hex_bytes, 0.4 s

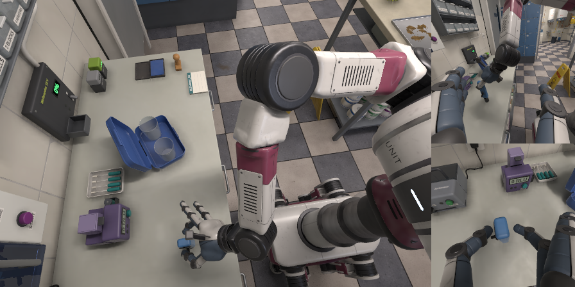R -95 663 26, -72 70 -2, -2 1 100, 37, tips 0 -28 145, 23 98 133, 0 26 146, -23 103 129. L 118 499 -127, -38 17 91, 92 20 35, 126, tips 0 76 145, 23 -74 147, 0 -74 147, -23 -74 147. Camera 818, -2 90 44, 100 2 0

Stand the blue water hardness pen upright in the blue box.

800800800800800800D0980083C7FF8008008008007CD800800800800800800800800800800000800800800800800800800800800800800800
